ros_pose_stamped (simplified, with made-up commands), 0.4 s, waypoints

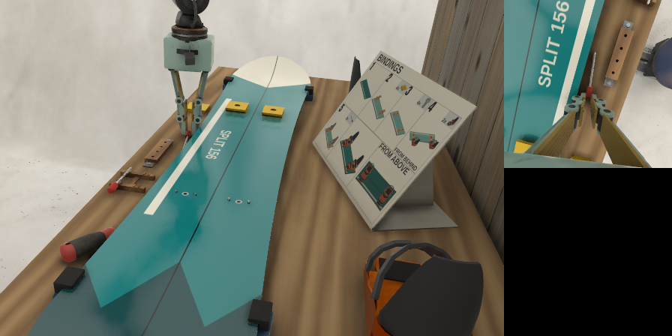R 385 -768 -2, -1 0 -100, -13 99 0, 12. Base. Camera -760 -1088 483, 88 11 -46, 15 -99 7
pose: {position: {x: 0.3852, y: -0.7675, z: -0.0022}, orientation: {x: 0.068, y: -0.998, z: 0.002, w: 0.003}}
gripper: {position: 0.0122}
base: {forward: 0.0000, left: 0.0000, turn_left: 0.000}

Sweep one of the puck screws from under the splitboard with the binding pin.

pose: {position: {x: 0.3807, y: -0.7723, z: -0.0021}, orientation: {x: 0.152, y: -0.988, z: 0.004, w: 0.006}}
gripper: {position: 0.0000}
base: {forward: -0.0001, left: 0.0004, turn_left: 0.000}
